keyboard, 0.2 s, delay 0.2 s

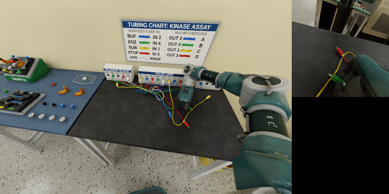R 248 518 398, 19 97 -17, -56 -3 -83, 1, tips 20 35 107, 18 57 108, 6 45 63, -11 43 55, -22 42 50. Base. Head -12 46. Camera 528, 0 72 69, 100 0 0

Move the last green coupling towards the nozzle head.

> f1 x1 thumb -1 -5 4 index -1 4 4
